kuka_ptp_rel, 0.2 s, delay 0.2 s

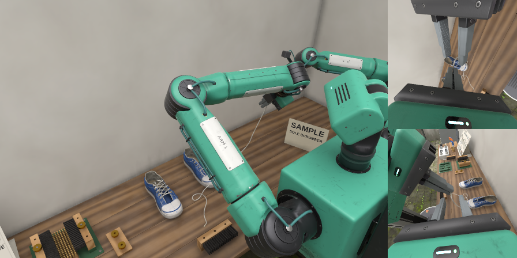R joints 116 67 -96 118 -36 55 -45, 473 -162 462, 2 84 -54, 100 -2 1, 34. L joints 123 4 -87 109 -95 90 19, 466 -119 459, 61 -7 -79, -79 -9 -61, 2. Torso joints 638. Base. Camera -200 650 1073, 67 -46 -59, -58 -81 -3

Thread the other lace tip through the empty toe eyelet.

R: PTP_REL {A1 -0.02, A2 -0.11, A3 -0.02, A4 -0.04, A5 0.00, A6 -0.05, A7 0.06}
L: PTP_REL {A1 -0.02, A2 0.06, A3 -0.01, A4 0.02, A5 -0.01, A6 -0.02, A7 -0.02}
L: GRIP(0.0)
